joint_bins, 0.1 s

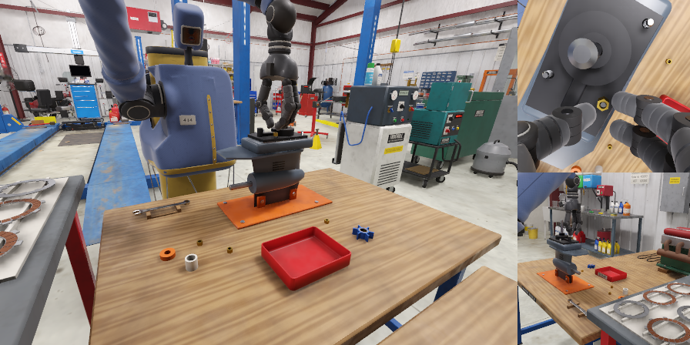R joints 136 12 -109 106 -69 41 160, 627 87 292, -1 -1 -100, 92 40 -1, 14, tips 0 -19 177, 15 17 178, -15 17 178. Torso joints 443. Camera 1212 -310 384, -81 47 -33, 50 87 2

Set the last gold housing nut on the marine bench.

128 128 128 128 128 128 128 23 128 128 128 128 128 128 128 128 128 128
